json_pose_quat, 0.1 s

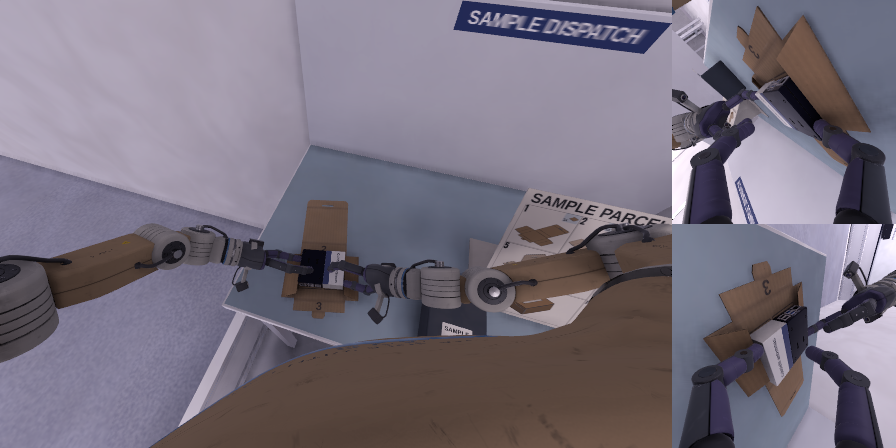R 295 -104 56, 52 61 -60, 40 45 80, 49, tips 0 -32 146, 0 33 147. L 357 -23 56, -22 -85 -49, 72 19 -67, 69, tips 0 43 146, 0 -43 147. Base. Head -18 57. Camera 82 -22 644, 52 -17 -84, -31 -95 0
{"right": {"position": [0.295, -0.104, 0.056], "rotation": [0.153, 0.313, 0.838, 0.419], "gripper": 0.049, "thumb": [0.000, -0.032, 0.146], "index": [0.000, 0.033, 0.147]}, "left": {"position": [0.357, -0.023, 0.056], "rotation": [0.112, 0.400, 0.763, -0.495], "gripper": 0.069, "thumb": [0.000, 0.043, 0.146], "index": [0.000, -0.043, 0.147]}, "base": [0.000, 0.000, 0.000], "head": [-0.313, 0.996]}

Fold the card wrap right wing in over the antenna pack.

{"right": {"position": [0.287, -0.096, 0.056], "rotation": [0.153, 0.294, 0.838, 0.434], "gripper": 0.051, "thumb": [0.000, -0.035, 0.147]}, "left": {"position": [0.361, -0.027, 0.053], "rotation": [0.118, 0.465, 0.725, -0.494], "gripper": 0.070, "thumb": [0.000, 0.044, 0.146]}, "head": [-0.310, 0.995]}
